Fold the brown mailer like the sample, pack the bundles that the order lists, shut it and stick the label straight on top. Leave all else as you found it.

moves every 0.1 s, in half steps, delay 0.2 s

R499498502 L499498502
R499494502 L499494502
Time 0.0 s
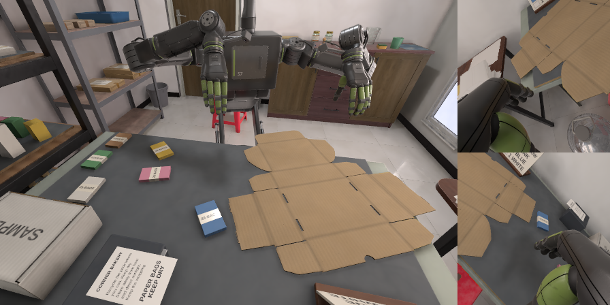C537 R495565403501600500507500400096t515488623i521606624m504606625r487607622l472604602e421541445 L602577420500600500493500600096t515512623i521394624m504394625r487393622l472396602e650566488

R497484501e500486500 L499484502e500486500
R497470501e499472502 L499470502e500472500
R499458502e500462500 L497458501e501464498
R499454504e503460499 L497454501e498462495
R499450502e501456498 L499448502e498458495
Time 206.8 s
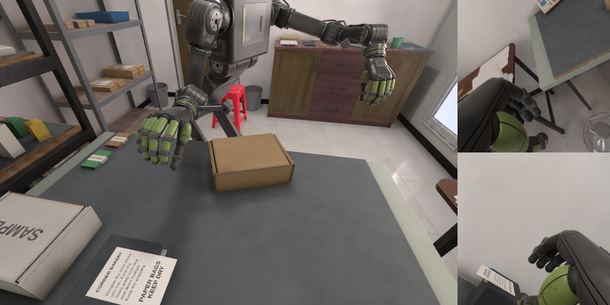C537 R470565329485563424488422438045t515517624i521577625m504578625r488578621l472580609e460589446 L623574424500600493502507600024t515472624i521433625m504433625r488433622l473431609e624535528

R490498504e491498501 B500500504
R492498503500502500500e493498501 B500500503
R494498504
hold
hold
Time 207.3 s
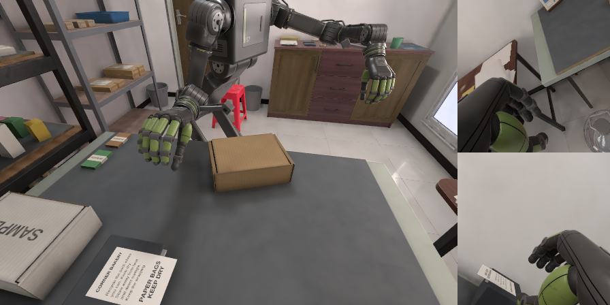C537 R470565329486563424488422438045t515517624i521577625m504578625r488578621l472580609e460588446 L624574427500600493500507600024t515472624i521433625m504433625r488433622l473431609e624535530

hold
R513500490500508500500
R529502475500518500500
R551506460500528500500e602506450
R561508449500534500500e594492437
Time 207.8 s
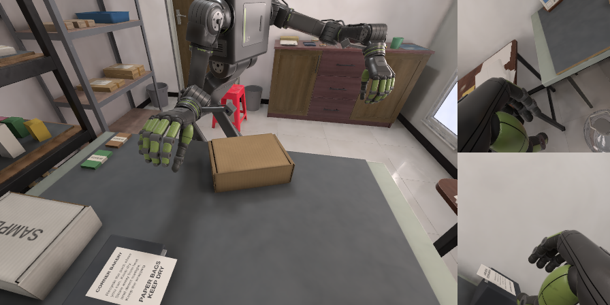C537 R472566326481563425484422439045t515517624i521577625m504578625r488578621l472580609e468589443 L624574427500600493500507600024t515472624i521433625m504433625r488433622l473431609e624535529

R565508444500536500500e591480429
R564506444500536500500e597470429
R564506444500536500500e600458428
R557508443500536500500e588446426
R530514437500530500500
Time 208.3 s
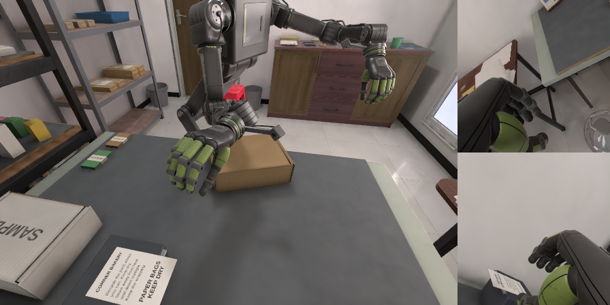C537 R489569311458563435465423447045t515517624i521577625m504578625r488578621l472580609e494583424 L624574427500600493500507600024t515472624i521433625m504433625r488433622l473431609e624535530

R499522433500524500500
R473524448500514500500
R467520469
R477510487
R492500499
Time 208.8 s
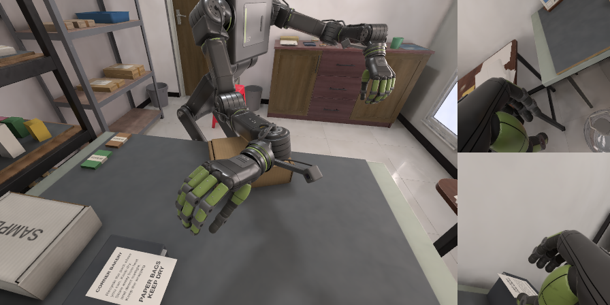C537 R489574297446562443457422455045t515517624i521577625m504578625r488578621l472580609e500571408 L624574426500600493500507600024t515472624i521433625m504433625r488433622l473431609e624535530

hold
hold
R494516498t500505500i500496500m500495500r500495500l500495500
R487536495
R475548488500502500500t500505500i500496500m500495500r500495500l500495500
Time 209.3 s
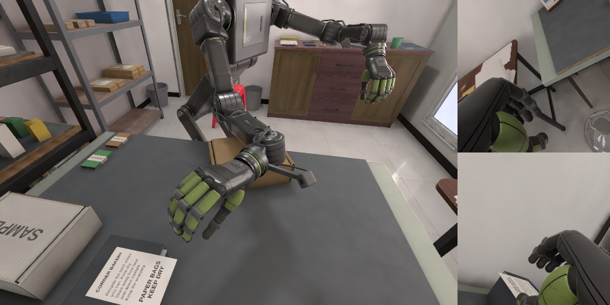C537 R488576296447563443457422454044t515518624i521576625m504576625r488577621l472578609e499571408 L624574427500600493500507600024t515472624i521433625m504433625r488433622l473431609e624535530

R467548480t500504500i500496500m500495500r500495500l500495500
R458534475t500503500i500496500m500495500r500495500l500495500
R455516473t500503500i500496500m500495500r500495500l500495500
R461502478501500498500t500504500i500496500m500495500r500495500l500495500
R474498485i500496500m500495500r500495500l500495500
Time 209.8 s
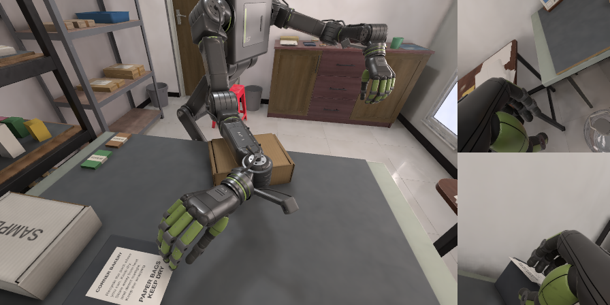C537 R478587290446562444457422455029t515524624i521569625m504568625r488568622l472570609e494567402 L624574426500600493500507600024t515472624i521433625m504433625r488433622l473431609e624535530

R487498495t500504500i500496500m500495500r500495500l500494500
R496496500t499504500i500496500m500495500r500495500l500494500
Rt499504500i500496500m500495500r500495500l500494500
Rt500504500i500496500m500495500r500495500l500494500
Rt500504500i500496500m500495500r500495500l500494500
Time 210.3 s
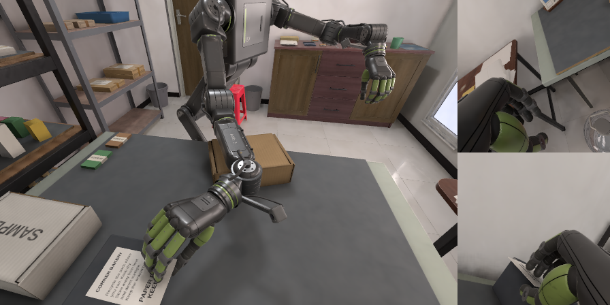C537 R475587288446563444456422455017t515530624i521563625m504560625r488561622l472561609e492565400 L624574427500600493500507600024t515472624i521433625m504433625r488433622l473431609e624535530

Rt500505500i500496500m500499500r500495500l500494500
Rt500505500i500496500m500500499r500495500
Rt500505500i500496500r500497500
Rt500506500i500499500r500500499
Rt501505499i500498499m500499500r500498499l500501500
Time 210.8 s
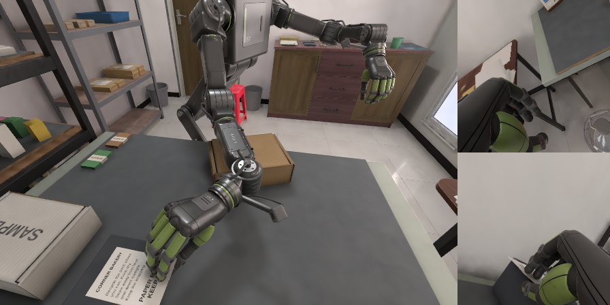C537 R475587288446563444456422455008t514535625i521558626m504558625r487555622l472553609e492565400 L624574427500600493500507600024t515472624i521433625m504433625r488433622l473431609e624535530

Rt501507497i500496498m500498499
Rt502506497r501496499
Rt501507498i499494498m500496499r501496498l500499500
Rt501505499
Rt501505499i499494499
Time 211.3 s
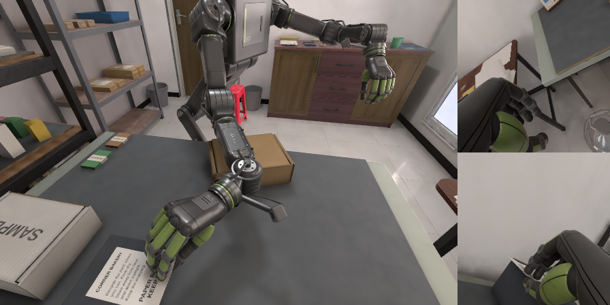C537 R475587288446563444457422455002t515540623i521556625m504557624r488555622l472554609e492565400 L624574427500600493500507600024t515472624i521433625m504433625r488433622l473431609e624535530

Rt501506498m500496499
Rt501507498i500494498
Rt501508497r501496498
Rt501509497i500494497m501496498
Rt501510496i500493497m501495498
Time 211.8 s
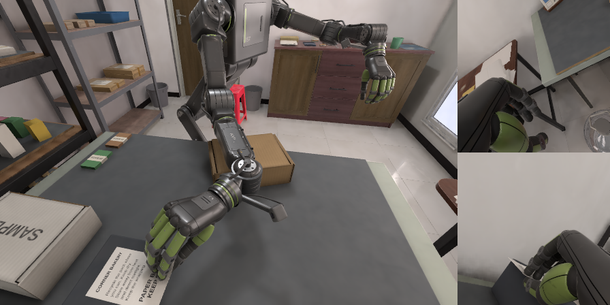C537 R475586288446563444457422455000t515540623i521555625m504556625r488555622l472553609e492565400 L624574427500600493500507600024t515472624i521433625m504433625r488433622l473431609e624535530

Rt501511496
Ri499492497
hold
hold
R500492504
R502480505
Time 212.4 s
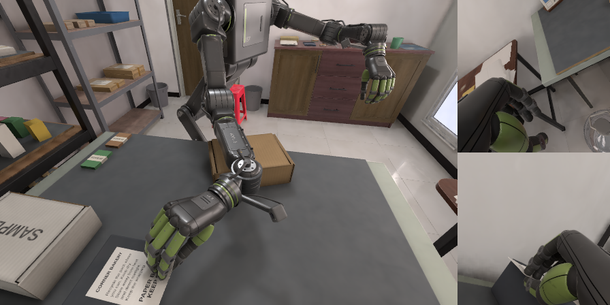C537 R475586288446562444457422455000t515541623i521554625m504556625r488555621l472553609e492565400 L624574427500600493500507600024t515472624i521433625m504433625r488433622l473431609e624535530

R504464506
R508450507
R509440510m500496498
R507434509
R505430509t501509497i500492497
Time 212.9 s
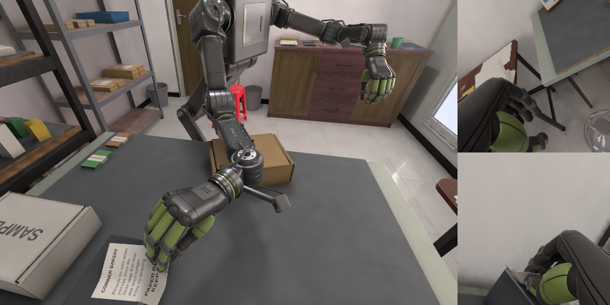C537 R476577288446563444456422454000t515543622i521554624m504554624r488553620l472553609e493567402 L624574427500600493500507600024t515472624i521433625m504433625r488433622l473431609e624535530

R505428509r499500500
R506438507499500502500
R504454506
R502474505
hold
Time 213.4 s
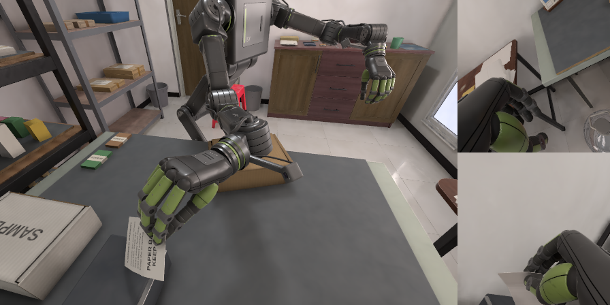C537 R478562290446563444457422454000t515542623i521554624m504553624r487553620l472553609e496566401 L624574427500600493500507600024t515472624i521433625m504433625r488433622l473431609e624535530

hold
R510498517498492499500e508518518
R523496533498482499500
R536496549498472499500
R543496560496466500500
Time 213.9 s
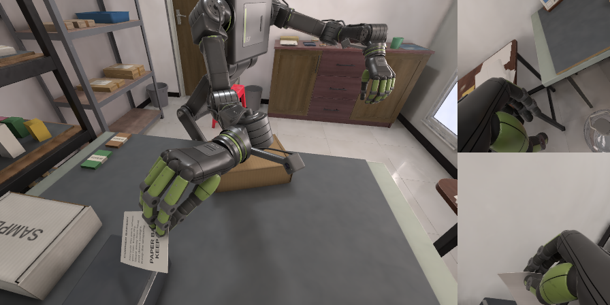C537 R480561293450563441459422452000t515542623i521554624m504553624r487553620l472553609e497570406 L624574426500600493500507600024t515472624i521433625m504433625r488433622l473431609e624535530

R546496564496464500500
R547496564498464499500
R547496564498464499500
R548498562496464499500
R548498562496462499500
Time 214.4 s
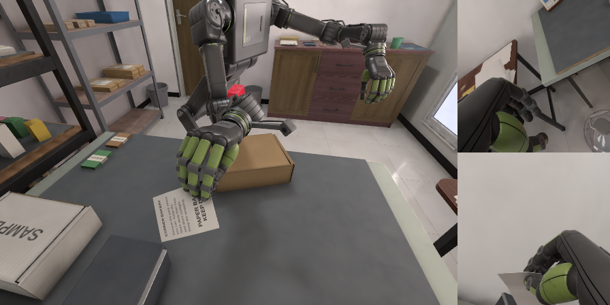C537 R493561308472562427476422443000t515542623i521554624m504553624r487553620l472553609e492583423 L624574427500600493500507600024t515472624i521433625m504433625r488433622l473431609e624535530

R546496562498462499500e438520542
R546498562498464499500i499492497m500496498l500499500e434514536
R546498562498464499500e433510533
R546498562498462499500
R547498560498462499500
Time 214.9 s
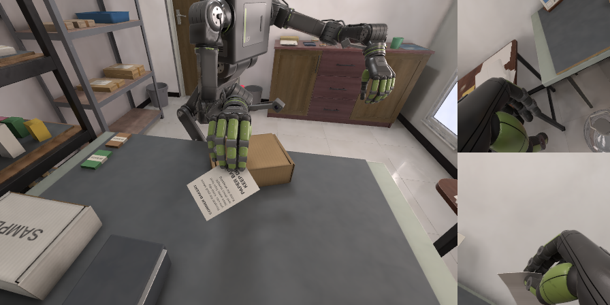C537 R507561324499561420495420440000t515542623i521553625m504553624r487553620l472552609e476589435 L624574427500600493500507600024t515472624i521433625m504433625r488433622l473431609e624535530

R545498559498462499500
R547498560498462499500
R547498560499462497500
R545498559499464497500
R545498559498462499500
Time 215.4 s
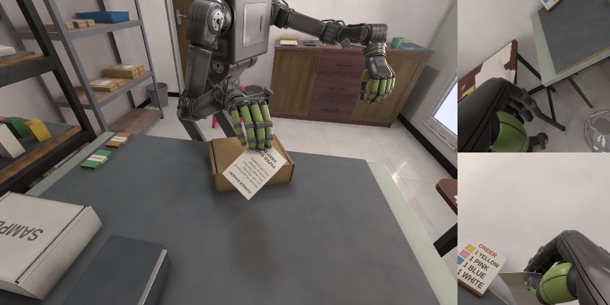C537 R521561340527559424515419443000t515542623i521553625m504553624r487553620l472552609e459587441 L624574427500600493500507600024t515472624i521433625m504433625r488433622l473431609e624535530

R547498560498462499500t500509497i499491496m500495497
R547498560498462499500
R546498557499462497500
R546500557498462499500
R546498557498464499500
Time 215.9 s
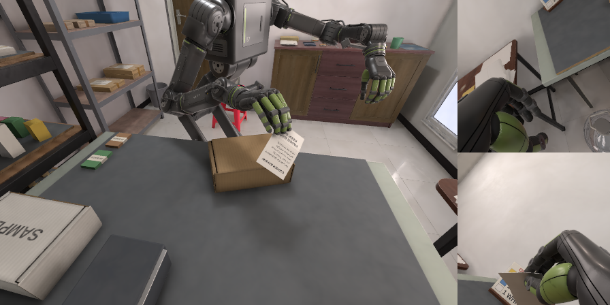C537 R534561355552558437533418452000t514542623i520553624m504553624r487553620l472552609e444580439 L624574427500600493500507600024t515472624i521433625m504433625r488433622l473431609e624535529

R548498558498462499500
R548496558499462497500
R548498558499462497500
R546498557496464499500
R549498556496462499500
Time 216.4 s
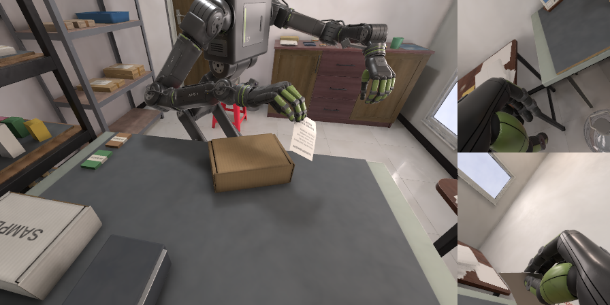C537 R548561371571556458545417467000t514542623i520553624m503553624r487553620l472552609e435570429 L624574427500600493500507600024t515472624i521433625m504433625r488433622l473431609e624535529

R549498556498462499500
R549496556498464499500
R547496555498464499500
R549498556498462499500
R549498556498462499500
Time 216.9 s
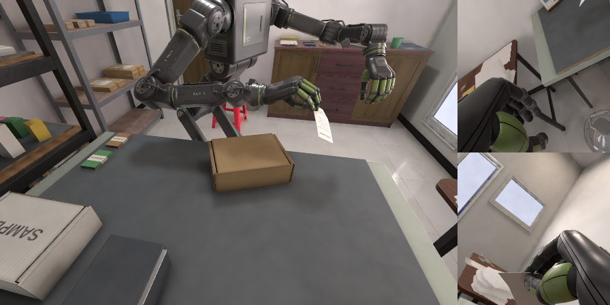C537 R562561387582554483552416486000t514542623i520553624m503553624r487553620l472552609e437560414 L624574427500600493500507600024t515472624i521433625m504433625r488433622l473431609e624535529

R549498556498464499500
R549496556498464499500
R549496554498462499500
R548498552498464499500
R539498544498472499500
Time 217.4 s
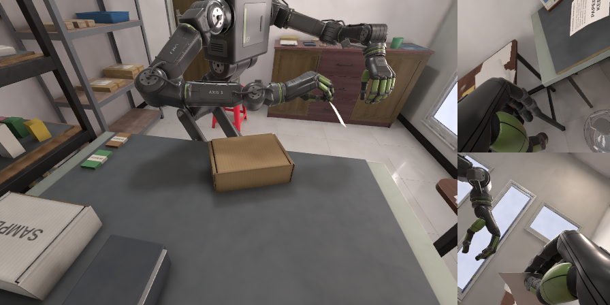C537 R576561402584553511553415506000t514542623i520553624m503553624r487553620l472552609e448549397 L624574427500600493500507600024t515472624i521433625m504433625r488433622l473431609e624535530

R526496532498480499500
R512496518498488499500
hold
R500498504
hold
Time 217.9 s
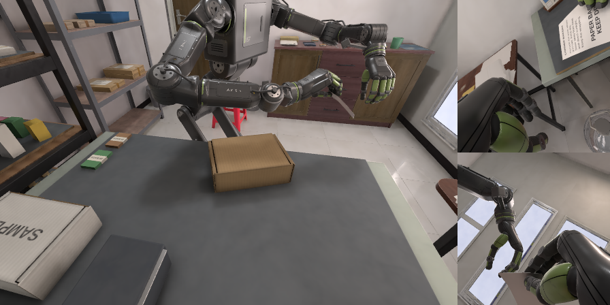C537 R582561409581553524551415515000t514542623i520553624m503553624r487553620l472552609e457546391 L624574427500600493500507600024t515472624i521433625m504433625r488433622l473431609e624535530

hold
hold
B500500497
Rt499509497 B500500489
B500500476
B500500462
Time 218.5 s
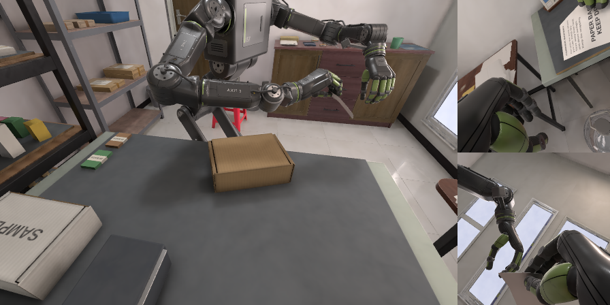C537 R581561409581553523551415515000t514542623i520553624m503553624r487553620l472552609e456546392 L624574426500600493501507600024t515472624i521433625m504433625r488433622l473431609e624535528

B500500451
B500500442
B500500433
B500500428
B500500424
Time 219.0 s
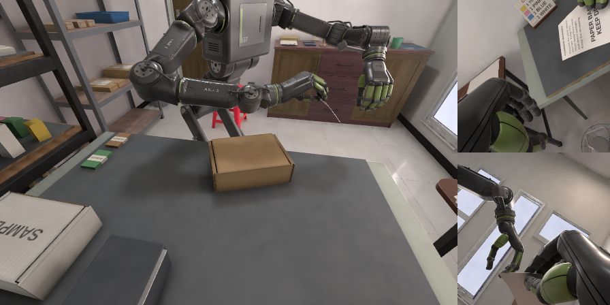C537 R564561398584553509553415506000t514542623i520553624m503553624r487553620l472552609e434546404 L608574407499600493518507598024t515472624i521433625m504433625r488433622l473431609e625535506

B500500423
B500500423
B500500427
B500500433
B500500440
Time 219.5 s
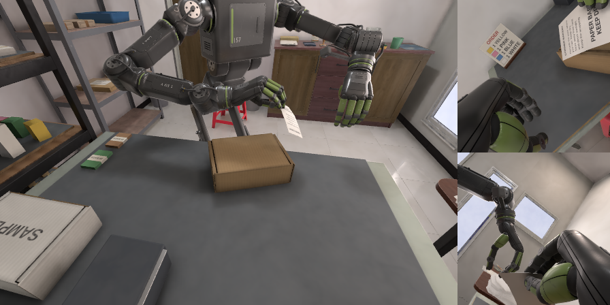C537 R530561387583553485552415491000t514542623i520553624m503553624r487553620l472552609e408546428 L576574383497600494544507589024t515472624i521433625m504433625r488433622l473431609e620535473

B500500450
B500500460
B500500473
B500500486
hold
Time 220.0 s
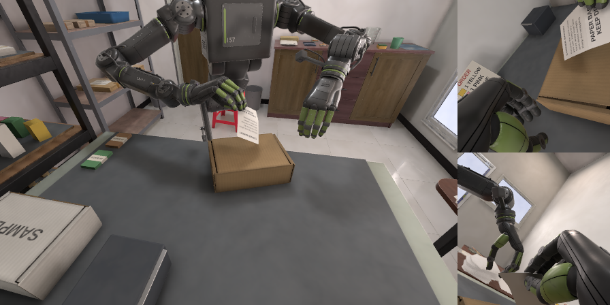C537 R506561384579553470550415481000t514542623i520553624m503553624r487553620l472552609e396546447 L551574373496600495561507579024t515472624i521433625m504433625r488433622l473431609e612535454

hold
hold
hold
R502498501
R511506494
